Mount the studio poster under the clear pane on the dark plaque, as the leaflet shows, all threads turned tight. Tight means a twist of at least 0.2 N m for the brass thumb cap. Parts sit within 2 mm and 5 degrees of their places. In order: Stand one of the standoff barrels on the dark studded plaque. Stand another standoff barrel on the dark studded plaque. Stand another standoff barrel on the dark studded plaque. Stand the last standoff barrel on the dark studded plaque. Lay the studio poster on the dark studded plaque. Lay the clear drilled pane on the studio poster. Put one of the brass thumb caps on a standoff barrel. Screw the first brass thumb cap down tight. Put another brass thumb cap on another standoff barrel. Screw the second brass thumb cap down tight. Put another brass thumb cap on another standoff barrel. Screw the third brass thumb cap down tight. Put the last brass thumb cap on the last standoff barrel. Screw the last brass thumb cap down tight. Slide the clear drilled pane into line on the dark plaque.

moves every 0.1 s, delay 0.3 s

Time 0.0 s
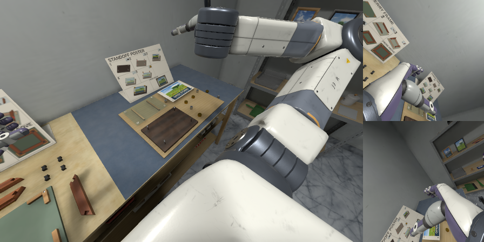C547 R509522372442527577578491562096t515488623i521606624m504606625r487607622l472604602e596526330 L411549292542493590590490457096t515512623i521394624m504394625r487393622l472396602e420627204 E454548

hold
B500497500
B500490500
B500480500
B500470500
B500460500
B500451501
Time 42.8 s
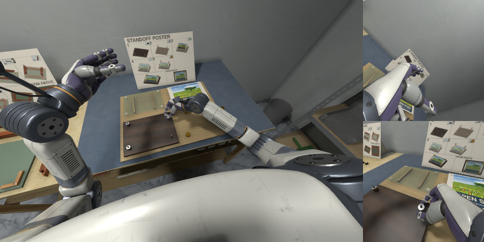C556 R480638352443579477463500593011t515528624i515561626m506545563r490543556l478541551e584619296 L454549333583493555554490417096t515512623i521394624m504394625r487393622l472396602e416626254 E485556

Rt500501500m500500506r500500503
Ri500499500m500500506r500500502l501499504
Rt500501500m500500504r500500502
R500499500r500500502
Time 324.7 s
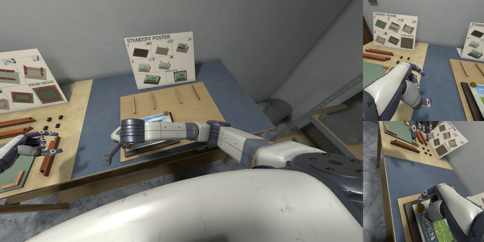C556 R439631305499600500413500550003t502533624i530557626m507544569r490542562l478541556e537612310 L379611298548577542566500425038t511491624i521412625m505464572r491466563l480465559e369528192 E485556

Rt510506498i494493496
Rt511506498i494493497
Rt511507498i493492497
Rt511508498i494492497
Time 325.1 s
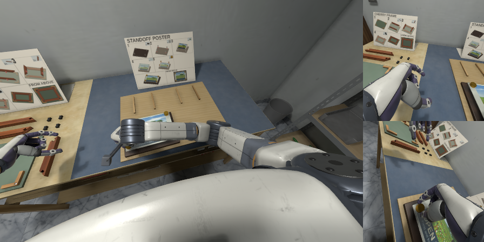C556 R439631305499600500413500550005t504532625i527559626m507544569r490542562l478541556e537612310 L379611298548577542566500425038t511491624i521412625m505464572r491466563l480465559e370528192 E485556

Rt510509497i494491497
Rt509510497
Rt504500500i498500500
Rt502497500i499503500
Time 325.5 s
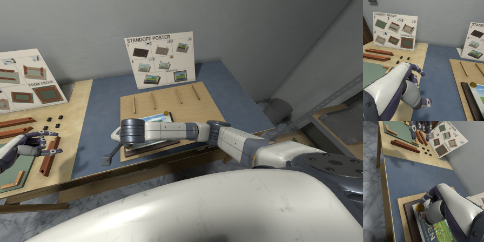C556 R439631305499600500413500550010t511528625i519563626m507544569r490542562l478541556e537612310 L379611298548577542566500425038t511491624i521412625m505464572r491466563l480465559e370528192 E485556

Rt500496500i500504500
Rt497497499i504503499
Rt490500500i509500500
Rt486504500i514496500
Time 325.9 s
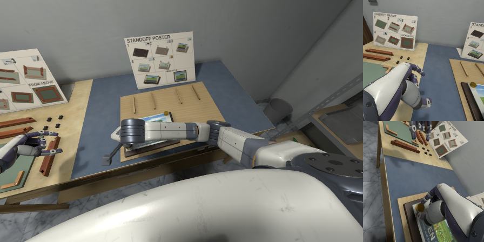C556 R440631305499600500413500550014t516526625i515565626m507544569r490542562l478541556e537612310 L379611298548577542566500425038t511491624i521412625m505464572r491466563l480465559e369528192 E485556

Rt486507500i512493500
Rt493508499i506492499
Rt501510499i499491498
Rt508511499i495490498
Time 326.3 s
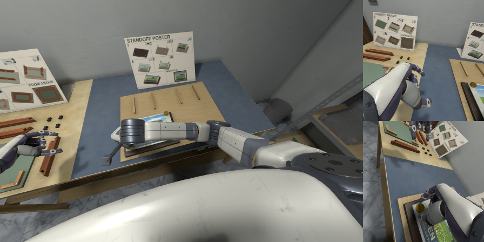C556 R440631305499600500413500550014t505526625i527565626m507544569r490542562l478541556e537612310 L379611298548577542566500425038t511491624i521412625m505464572r491466563l480465559e369528192 E485556

Rt509507500i494491498
Rt509506500
Ri495493497
Rt510506499i495493497
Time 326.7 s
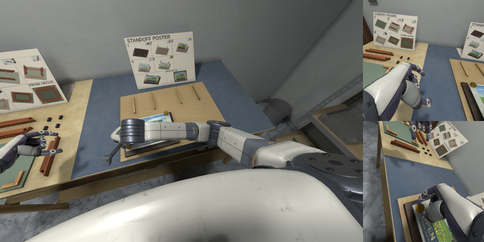C556 R439631305499600500413500550002t502534624i529558626m507544569r490542562l478541556e537612310 L379611298548577542566500425038t511491624i521412625m505464572r491466563l480465559e370528192 E485556

Rt511506498i494493497
Rt511506498i493493497
Rt511507498i493492497
Rt511508498i494491497
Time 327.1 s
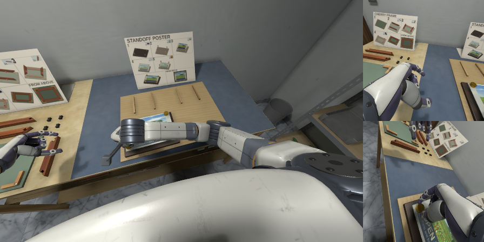C556 R439631305500600500413500550005t504532625i526560626m507544569r490542562l478541556e537612310 L379611298548577542566500425038t511491624i521412625m505464572r491466563l480465559e370528192 E485556

Ri496490497
Rt505500500i497500500
Rt503498500i499502500
Rt502496499i500504499
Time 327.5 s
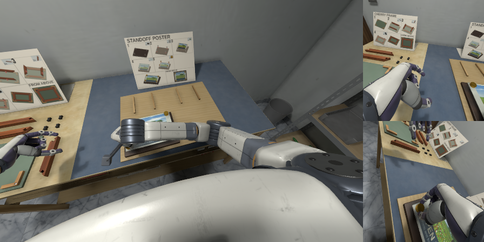C556 R440631305500600500413500550011t512528625i517563626m507544569r490542562l478541556e537612310 L379611298548577542566500425038t511491624i521412625m505464572r491466563l480465559e370528192 E485556

Rt500497499i502503499
Rt493499500i507501500
Rt487503500i512498500
Rt485506500i513494500
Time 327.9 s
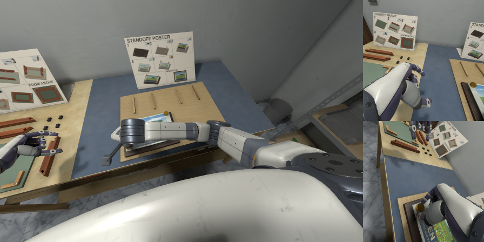C556 R439631305499600500413500550015t516525625i515566626m507544569r490542562l478541556e537612310 L379611298548577542566500425038t511491624i521412625m505464572r491466563l480465559e369528192 E485556

Rt490508500i509493500
Rt498508500i502492500
Rt506510499i496490498
Rt509511499i494489497
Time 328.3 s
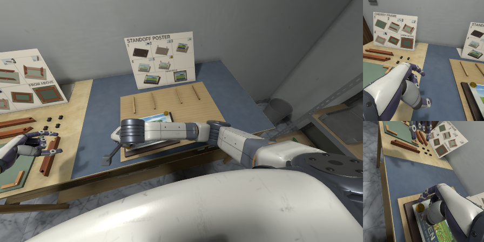C556 R439631305499600500413500550011t502528624i529563626m507544569r490542562l478541556e537612310 L379611298548577542566500425038t511491624i521412625m505464572r491466563l480465559e369528192 E485556

Rt509506500i495492498
Rt509505500i495493498
Rt509505499i494493497
Rt510506498i494493497
Rt511506498i494493497
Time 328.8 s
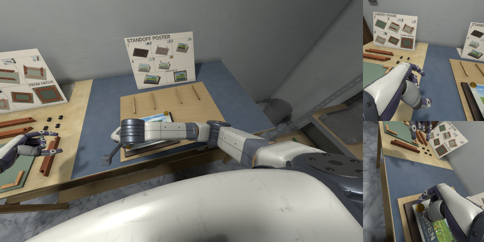C556 R440631305499600500413500550003t503534625i529558626m507544569r490542562l478541556e537612310 L379611298548577542566500425038t511491624i521412625m505464572r491466563l480465559e370528192 E485556

Rt511507498i494492497
Rt511508498i494491497
Rt510509497i495491496
Ri497490497
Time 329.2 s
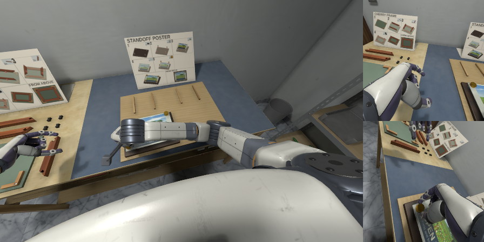C556 R440631305500600500413500550007t506530625i524561627m507544569r490542562l478541556e537612310 L379611298548577542566500425038t511491624i521412625m505464572r491466563l480465559e370528192 E485556

Rt504499499i498501499
Rt502496500i499504500
Rt500496500i500504500
R500500500t495498500i504502500
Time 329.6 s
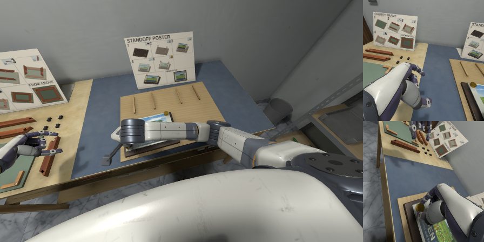C556 R440631305500600500413500550011t514528625i516563626m507544569r490542562l478541556e537612310 L379611298548577542566500425038t511491624i521412625m505464572r491466563l480465559e370528192 E485556

Rt489501500i510499500
Rt486505500i514495500
Rt487507500i512494500
Rt495508500i505492500
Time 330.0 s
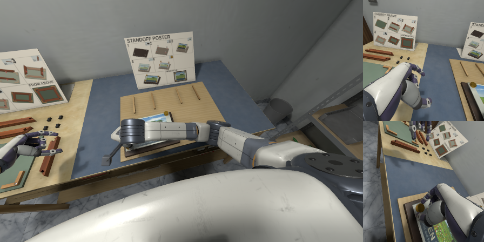C556 R439631305499600500413500550017t515524624i516567626m507544569r490542562l478541556e537612310 L379611298548577542566500425038t511491624i521412625m505464572r491466563l480465559e369528192 E485556

Rt503510499i498491498
Rt508511499i494489497
Rt509507500
Ri495492498
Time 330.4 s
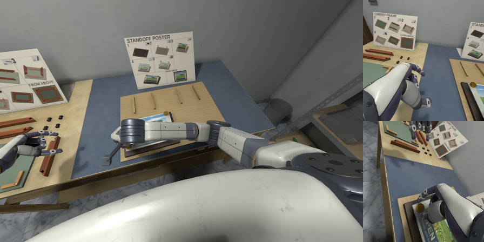C556 R440631305499600500413500550008t500530625i531561626m507544569r490542562l478541556e537612310 L379611298548577542566500425038t511491624i521412625m505464572r491466563l480465559e369528192 E485556

Rt509505499i495493497
Rt510505498i494493497
Rt510506498i493493497
Rt511506498i493492497
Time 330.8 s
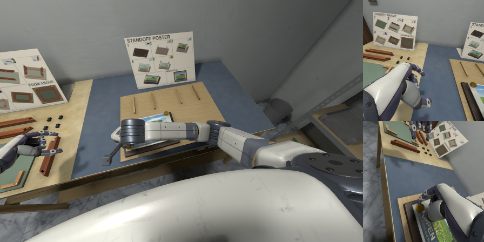C556 R440631305499600500413500550003t503533625i528558626m507544569r490542562l478541556e537612310 L379611298548577542566500425038t511491624i521412625m505464572r491466563l480465559e370528192 E485556

Rt511508498i494492497
Rt510509498i495491497
Rt509510497
Rt504500500i497500500
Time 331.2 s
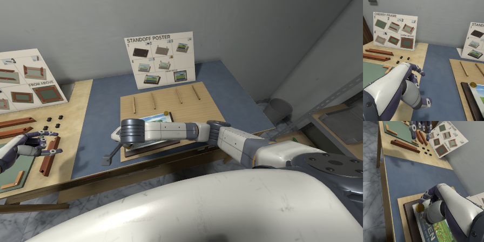C556 R440631305499600500413500550008t508530625i522561626m507544569r490542562l478541556e537612310 L379611298548577542566500425038t511491624i521412625m505464572r491466563l480465559e370528192 E485556

Rt502497500i498503500
Rt501496500i499504500
Rt498497499i502503499
Rt492499499i508501499
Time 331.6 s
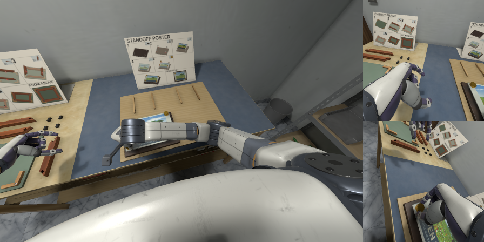C556 R440632305499600500413500550011t515527625i516563626m507544569r490542562l478541556e537612310 L379611298548577542566500425038t511491624i521412625m505464572r491466563l480465559e370528192 E485556

Rt486504500i513497500
Rt486507500i514494500
Rt492508500i508493500
Rt500509500i500491499
